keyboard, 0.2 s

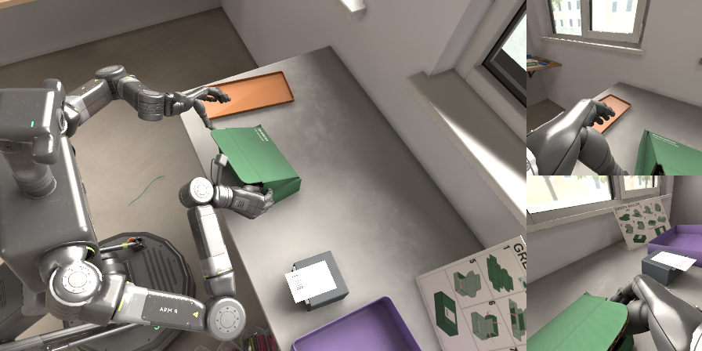R 20 953 492, 43 67 60, 82 -3 -57, 0, tips 17 37 125, 21 52 125, 4 51 124, -13 50 122, -27 51 109. L -120 915 747, 70 71 -11, -30 14 -94, 96, tips 14 14 121, 21 -98 126, 4 -99 125, -12 -97 122, -27 -96 107. Base. Camera 1817, 1 87 50, 100 -1 0

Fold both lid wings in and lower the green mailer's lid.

R> ring 1 0 -1 L> d2 r39 s13 i10 e8 j3 x1 thumb 1 -1 0 index 0 -4 -1 middle 0 -1 0 ring 0 -3 0 little 0 -2 -2
